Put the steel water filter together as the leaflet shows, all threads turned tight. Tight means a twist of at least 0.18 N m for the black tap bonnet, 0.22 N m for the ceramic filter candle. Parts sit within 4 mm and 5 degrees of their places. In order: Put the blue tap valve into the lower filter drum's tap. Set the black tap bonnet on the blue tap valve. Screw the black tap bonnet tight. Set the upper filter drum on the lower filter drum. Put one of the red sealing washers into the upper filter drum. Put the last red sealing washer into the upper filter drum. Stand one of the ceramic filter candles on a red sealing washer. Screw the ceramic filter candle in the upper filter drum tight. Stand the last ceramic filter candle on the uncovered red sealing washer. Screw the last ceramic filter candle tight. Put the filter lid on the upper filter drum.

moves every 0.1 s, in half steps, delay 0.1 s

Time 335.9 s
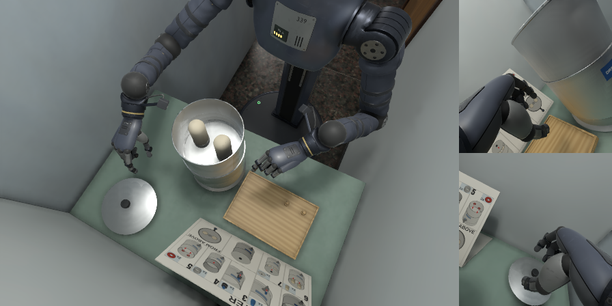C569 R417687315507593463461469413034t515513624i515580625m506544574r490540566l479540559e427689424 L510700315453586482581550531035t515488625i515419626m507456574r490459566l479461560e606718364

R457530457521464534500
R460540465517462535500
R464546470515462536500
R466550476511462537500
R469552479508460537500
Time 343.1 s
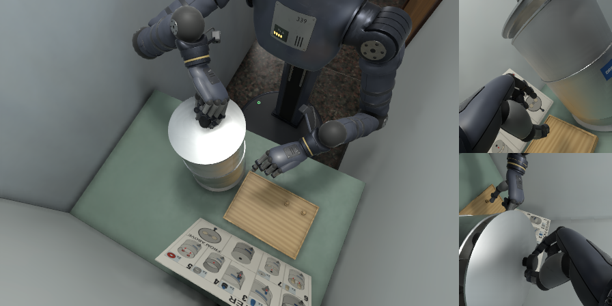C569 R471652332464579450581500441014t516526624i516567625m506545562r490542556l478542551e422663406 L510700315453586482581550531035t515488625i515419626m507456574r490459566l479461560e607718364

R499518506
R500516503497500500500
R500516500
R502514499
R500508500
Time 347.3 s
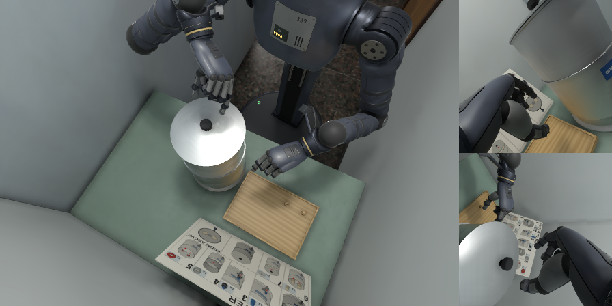C569 R474639338465578448581498441053t515503625i518592627m505549600r490541566l478539560e421655403 L510700315453586482581550531035t515488625i515419626m507456574r490459566l479461560e607718364

Rt500493498i504507498m502535506
Ri502504499m502517500
hold
hold
hold
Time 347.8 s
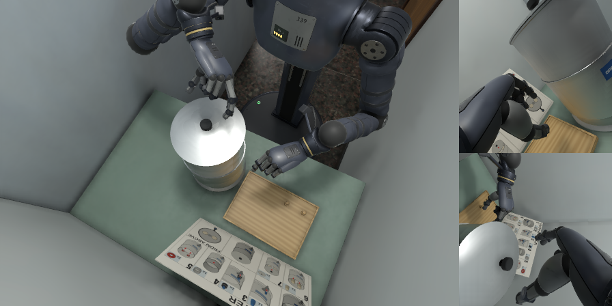C569 R474639338465578448581498441096t515488623i524606624m506606625r490541566l478539560e421655403 L510700315453586482581550531035t515488625i515419626m507456574r490459566l479461560e607718364

hold
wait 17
R511498514503502498500t500506502i500498501m500497500 L494482495502498499500
R524494532507504492500t500516502i500489501m500489500 L484460489506496495500
R536492543517506482500t500516501i500489501m500488500e503478488 L478432484517496487500
R541492547526506472500i500488500m500488500e496468495 L479412486528500481500
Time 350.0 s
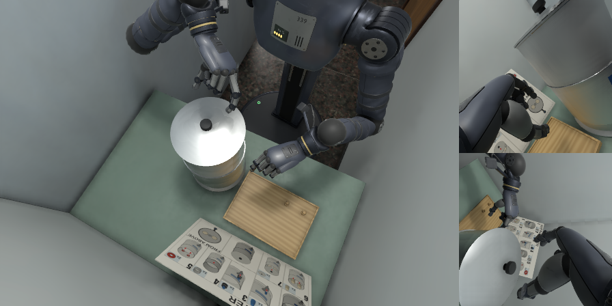C569 R478638343467581452580497440084t515499625i524598626m506599625r490541566l478539560e422653402 L508695314456588484581547535035t515488625i515419626m507456574r490459566l479461560e602717359

R541496544530494470500t500509500i500489500m500488500e497480500 L493402501528512478500
R539502538528478471500t500512500i500489500m500488500 L512404521521526484500e450426387
R544506534526464478500t500507500i500489500m500488500 L528420536505536496500e501442423
R546512530519456485500t500503500i500496500m500495500 L536442540493542508500
R547516525508452497500t500502500i500495500m500495500 L539456538485546517500
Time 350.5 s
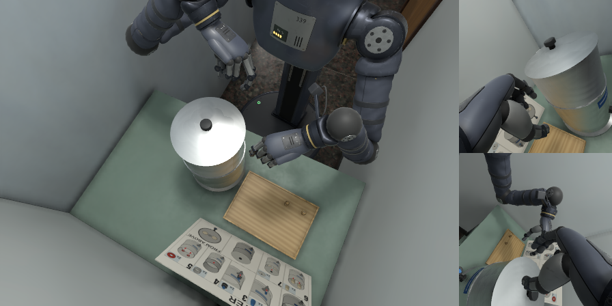C569 R490639354494596472588492453052t515514625i524580626m506580625r490541566l478539560e423652400 L510671319466594505592532523035t515488625i515419626m507456574r490459566l479461560e587703329

R546520520498450504500 L537464537484546522500
R542522518488452507500t500501500i500499500m500499500 L535468539487542523500
R539526515481456507500t500507499i500496499m500496499r500500499l500501499 L535468539490538520500
R541530514472462509500t500502500i500498500m500498500r500499500l501500500 L530474532495528514500e498504504
R544532511466468508500t500507499i500496499m500496499r500500499l501500499 L520482523499516506500
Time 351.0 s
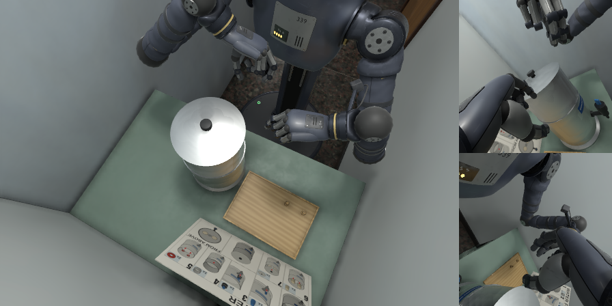C569 R502645359503593463600495495043t515518624i524576625m506576625r490540565l478539559e428659394 L519661329452587509586549483035t515488625i515419626m507456574r490459566l479461560e592703329

R547536509466478506500t500498500i500501500m500502500r500500501l500500501 L509492511501508502500
R549538508470486503500i500502500 L502498503
R539532505481494502500
R528522504490498500500
R514510502
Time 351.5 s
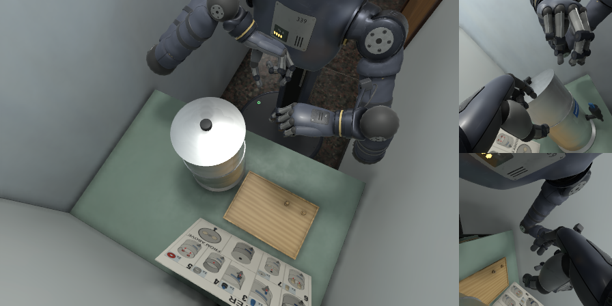C569 R514654360506581441599500511044t515517624i524577625m506577625r490540566l478539560e433668393 L521660331451586512584550479035t515488625i515419626m507456574r490459566l479461560e591703329

hold
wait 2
R500500500
B499500499
B497500498
B496500497
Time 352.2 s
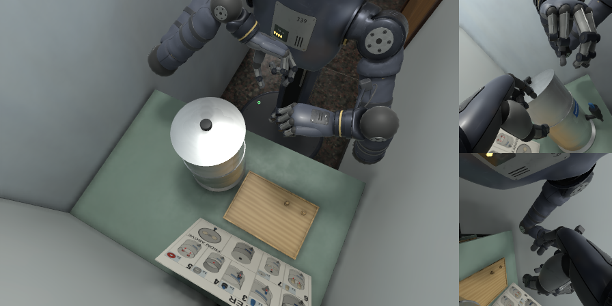C569 R515654361506580441599500511045t515517624i524577625m506577625r490540566l478539560e433669393 L521660331451587512584550479035t515488625i515419626m507456574r490459566l479461560e591703329

B497500496
B497500488
B494500474
L497500500 B490500458
B487501445
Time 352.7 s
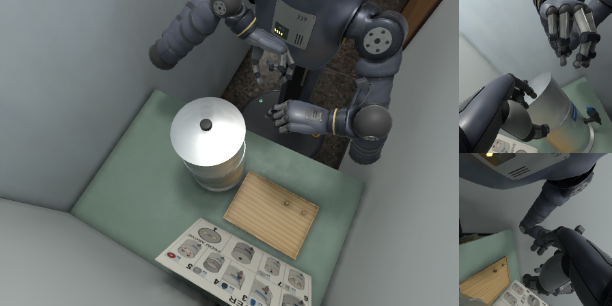C569 R513655364503580441600500505045t515517624i524577625m506577625r490540566l478539560e433669400 L517660335452586515583550475035t515488625i515419626m507456574r490459566l479461560e589703329

R499498506 B484501435
L498498504 B482501430
B482501429
R501500502 B483501430
B484501435
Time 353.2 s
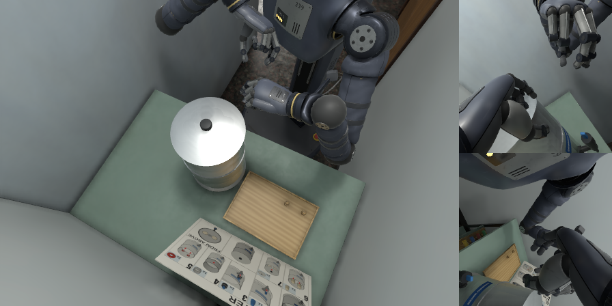C569 R504654382488580441598500480045t515517624i524577625m506577625r490540566l478539560e435669434 L500660353457587526574550455035t515488625i515419626m507456574r490459566l479461560e569703328

R500500500 B486501444
L502500499 B489501456
B493500470
L502502496 B496500486
R501500494
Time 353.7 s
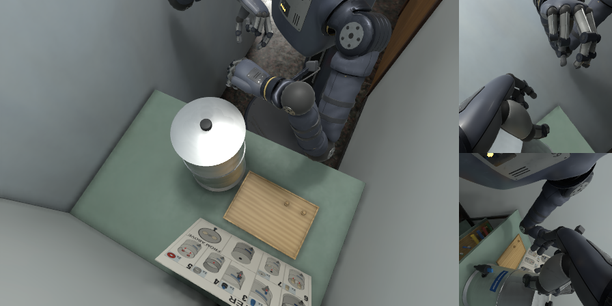C569 R500654395478580444593500464045t515517624i524577625m506577625r490540566l478539560e442669461 L492660367462587533565550443035t515488625i515419626m507456574r490459566l479461560e554703331

hold
hold
hold
R505510486 L501484502
R509524465500500503500 L500466500
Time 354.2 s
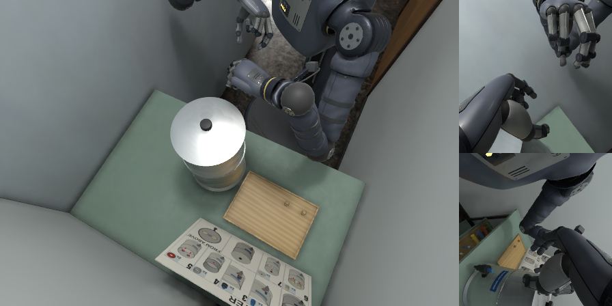C569 R501654394478580444593500464045t515517624i524577625m506577625r490540566l478539560e443669461 L492660367463587533565550443035t515488625i515419626m507456574r490459566l479461560e554703332

R516540442499502508500e509496473 L499448498
R521552426499506516500e495466474 L499438498
R519564417499508518500e499462466 L503438500
R514572416499506518500e513490457 L503446500
R503582422500496513500 L501458502
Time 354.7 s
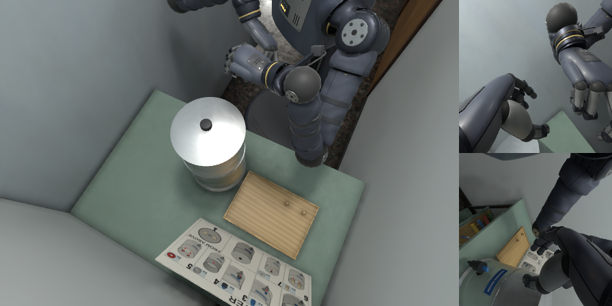C569 R505668376467577446591511460045t515517624i524577625m506577625r490540566l478539560e444665454 L492645366463587533565550443035t515488625i515419626m507456574r490459566l479461560e545692324

R490592435501484504500 L500472500e494470479
R470596458504470492500 L497486500e503482485
R453596478505460484500
R442588500507458480500e508558559
R441582515507460480500
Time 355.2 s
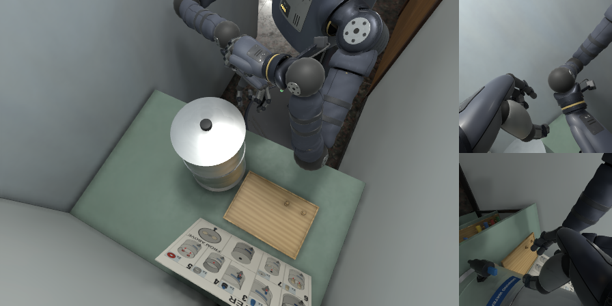C569 R499693364483580442598508483045t515517624i524577625m506577625r490540566l478539560e447675456 L492640366463587533565550443035t515488625i515419626m507456574r490459566l479461560e542685320

R454572515505470486500
R466560508504482495500
R483546501
R495534496500498500500
R502518496
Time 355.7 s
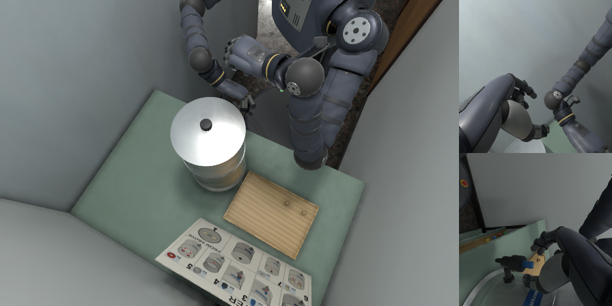C569 R490709366501583444600500502045t515517624i524577625m506577625r490540566l478539560e450684464 L492640366462587533565550443035t515488625i515419626m507456574r490459566l479461560e542685320

hold
hold
hold
hold
R499512496t500502500i500498500m500497500
R500526490501498502500t500505500m500498500r500500499l500500499
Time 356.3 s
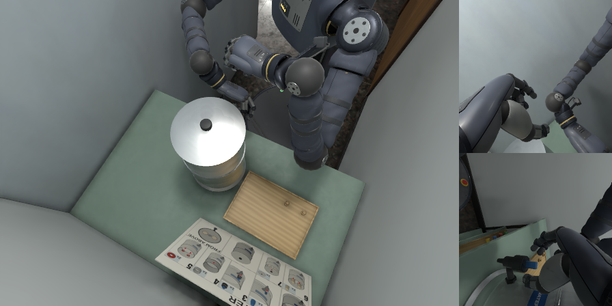C569 R490711365501583444600500502045t515517624i524577625m506577625r490540566l478539560e450685464 L492640366463587533565550443035t515488625i515419626m507456574r490459566l479461560e542686320

R500532487t500502500m500498500
R499528488t500505500i500498500m500498500
R498520494t500499500i500499500m501500500l501500500
R499512498r500500501 L501498502
hold
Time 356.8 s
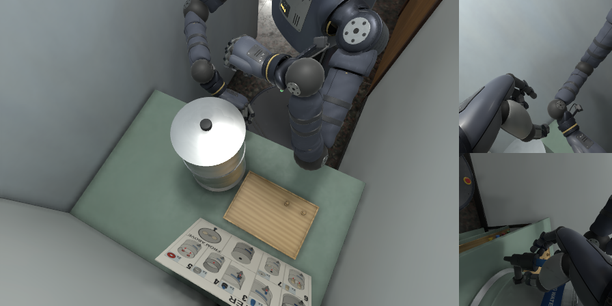C569 R490718363501583444600500503038t515521624i524574625m506574625r490540566l479539559e452688462 L492640366463587533565550443035t515488625i515419626m507456574r490459566l479461560e542686320

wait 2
R503500500t500505500i500496500m500496500
R503500500499500498500
R503502500i500496500m500496500
R500502500502502499500t500499500i500496500m500496500
Ri500496500m500496500
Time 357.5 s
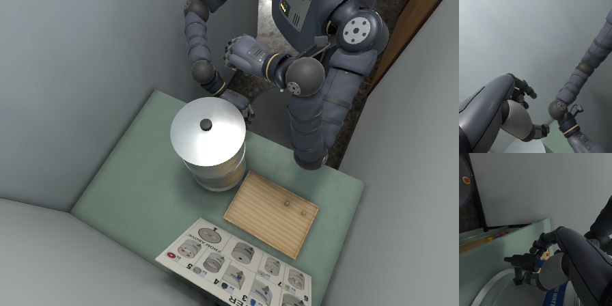C569 R490718363502583444600500503032t515523624i524570625m507571625r490540566l479539559e453688462 L492640366462587533565550443035t515488625i515419626m507456574r490459566l479461560e542685320

R500500500500504500500i500501500m500496500
R500500500i500501500m500496500
R500500500500504500500m500496500
Rt501508499i499495499m499497499r500500499
R500500500500506500500t501514497i499492498m499495497r500500497l500500497
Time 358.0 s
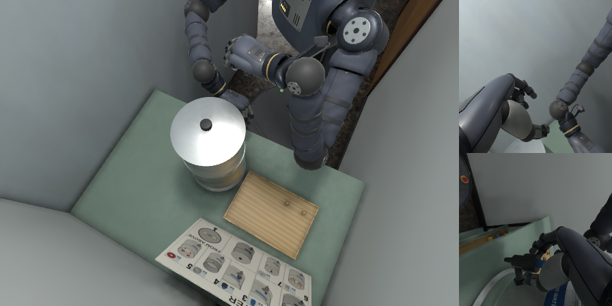C569 R490718363500583444600500500031t515522624i524570625m507567625r490540566l479539559e453688463 L492640366462587533565550443035t515488625i515419626m507456574r490459566l479461560e542685320

R501500502500520500500t501511498i499495499m499496498
R503500500500536500500t501512497i500494499m500495498r500500497
R504500499500548500500t502514497i499493499m500493498r500500497l501501498
R504500499500550500500t503517496i499492498m500492497l501501498
R503498500498532501500t505519495i499491498m500491497r500500497l500501498
